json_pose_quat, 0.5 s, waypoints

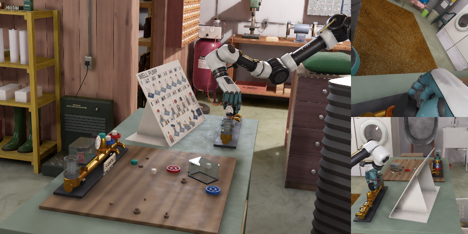R 468 -403 991, 0 1 -100, 11 99 1, 35, tips 15 12 124, 15 81 126, 7 43 74, -10 40 66, -22 39 60. Base. Camera 1891 809 1482, -65 -71 -28, -75 66 4
{"arm": {"position": [0.468, -0.403, 0.991], "rotation": [0.001, -0.054, -0.999, -0.003], "gripper": 0.035, "thumb": [0.015, 0.012, 0.124], "index": [0.015, 0.081, 0.126], "middle": [0.007, 0.043, 0.074], "ring": [-0.010, 0.040, 0.066], "little": [-0.022, 0.039, 0.060]}, "base": [0.000, 0.000, 0.000]}

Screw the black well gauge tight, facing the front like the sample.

{"arm": {"rotation": [0.003, -0.056, -0.998, -0.001], "gripper": 0.028, "thumb": [0.015, 0.017, 0.125], "index": [0.014, 0.076, 0.126], "ring": [-0.010, 0.040, 0.065], "little": [-0.021, 0.039, 0.060]}}
